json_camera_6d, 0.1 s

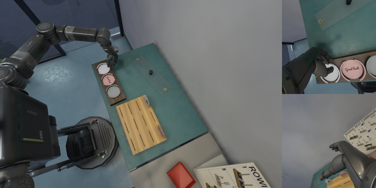R 39 265 337, 4 -86 50, 100 4 -2, 96, tips 15 -12 123, 21 106 124, 4 106 125, -13 107 122, -28 104 102. L -220 -204 908, -39 74 55, -56 29 -78, 14, tips 15 -33 124, 24 -61 125, 6 -61 126, -10 -40 66, -21 -39 60. Base. Camera 840, -1 -38 -92
{"right": {"position": [0.039, 0.265, 0.337], "rotation": [-0.001, -0.504, -0.864, 0.999, 0.035, -0.022], "gripper": 0.096, "thumb": [0.015, -0.012, 0.123], "index": [0.021, 0.106, 0.124], "middle": [0.004, 0.106, 0.125], "ring": [-0.013, 0.107, 0.122], "little": [-0.028, 0.104, 0.102]}, "left": {"position": [-0.220, -0.204, 0.908], "rotation": [0.733, 0.611, -0.298, -0.557, 0.288, -0.779], "gripper": 0.014, "thumb": [0.015, -0.033, 0.124], "index": [0.024, -0.061, 0.125], "middle": [0.006, -0.061, 0.126], "ring": [-0.010, -0.040, 0.066], "little": [-0.021, -0.039, 0.060]}, "base": [0.000, 0.000, 0.000]}

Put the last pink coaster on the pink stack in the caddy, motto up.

{"right": {"position": [0.039, 0.265, 0.337], "rotation": [0.000, -0.503, -0.864, 0.999, 0.036, -0.021], "gripper": 0.096, "thumb": [0.015, -0.012, 0.123], "index": [0.021, 0.106, 0.124], "middle": [0.004, 0.106, 0.125], "ring": [-0.013, 0.107, 0.122], "little": [-0.028, 0.104, 0.102]}, "left": {"position": [-0.186, -0.176, 0.880], "rotation": [0.716, 0.603, -0.352, -0.608, 0.292, -0.738], "gripper": 0.014, "thumb": [0.015, -0.033, 0.124], "index": [0.024, -0.062, 0.125], "middle": [0.006, -0.061, 0.126], "ring": [-0.010, -0.040, 0.066], "little": [-0.021, -0.039, 0.060]}, "base": [0.000, 0.000, 0.000]}
